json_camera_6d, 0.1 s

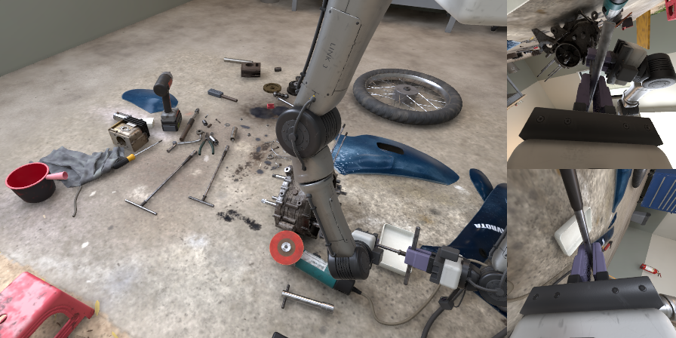R 319 201 814, 60 -7 80, 12 -98 -18, 8. L 401 221 755, -79 -20 58, -60 12 -79, 10. Base. Camera 839, 0 -74 -68
{"right": {"position": [0.319, 0.201, 0.814], "rotation": [-0.794, -0.200, 0.574, 0.119, -0.977, -0.176], "gripper": 0.008}, "left": {"position": [0.401, 0.221, 0.755], "rotation": [-0.091, 0.972, 0.216, -0.603, 0.118, -0.789], "gripper": 0.010}, "base": [0.000, 0.000, 0.000]}

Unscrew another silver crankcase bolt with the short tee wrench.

{"right": {"position": [0.318, 0.200, 0.814], "rotation": [-0.794, -0.196, 0.576, 0.115, -0.978, -0.175], "gripper": 0.000}, "left": {"position": [0.400, 0.221, 0.756], "rotation": [0.107, 0.885, 0.452, -0.602, 0.420, -0.679], "gripper": 0.030}, "base": [0.000, 0.000, 0.000]}
